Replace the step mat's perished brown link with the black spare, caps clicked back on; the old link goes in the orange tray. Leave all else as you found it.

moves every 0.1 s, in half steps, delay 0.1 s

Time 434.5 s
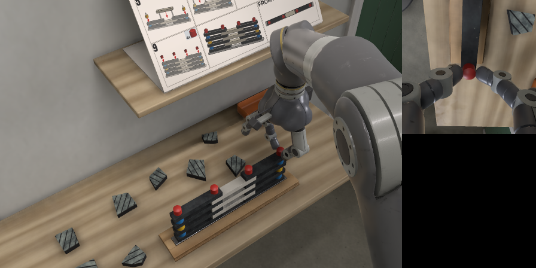C546 R535678409499600502445498584016t500480675i530595676m500519677r470596676e541571316

R500470500t500478500i500519490m500519500r500517491
R503448499t500478500i500519489m500520500r500517490
R504430498t500484500i500513491r500513491
R510420485i500507495
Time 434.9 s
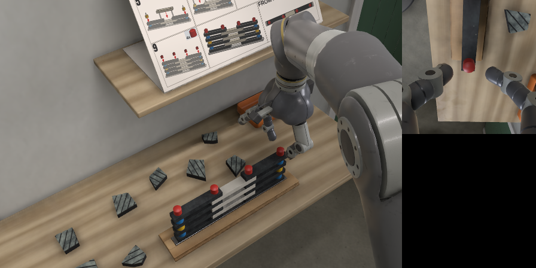C546 R536671409499600502445497584049t500463675i530612667m500535678r470612668e542570314

R517420471i500505495r500507494
R528440454t500499501i500505496r500505496
R538466443i500507493r500505496
R534486448
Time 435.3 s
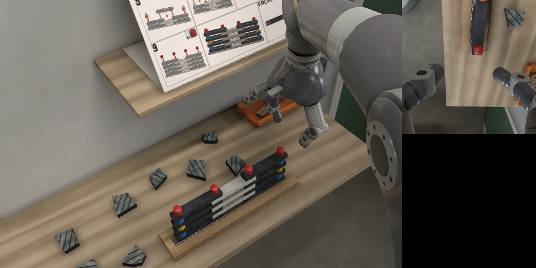C546 R539655403499600503445497583063t500456675i530618662m500542678r470616665e546563305

R524496463i500503497r500505496
R512502482i500505496r500505495
Ri500505496
Ri500504496r500504496
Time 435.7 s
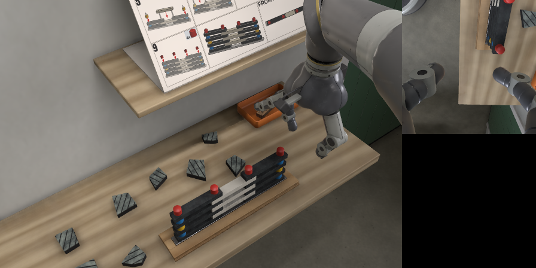C546 R545653394499600503445497583063t500456676i530621660m500542678r470621660e549559297

Rr500503497
Rr500503497
Ri500504496
Rr500503497
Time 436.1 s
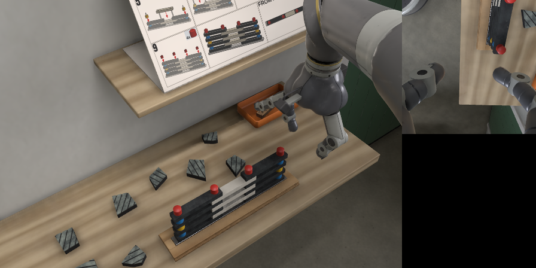C546 R545653394499600502445498584063t500456676i530621660m500542678r470619662e549559297

Rr500503497
Rr500503497
Rr500503497
Rr500504496
hold
Rr500506495
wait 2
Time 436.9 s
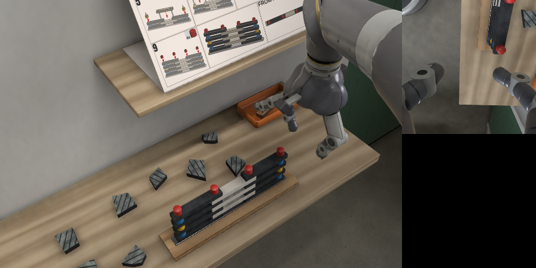C546 R545653394499600502445498584063t500456676i530622659m500542678r470616664e549559297

Rr500505496
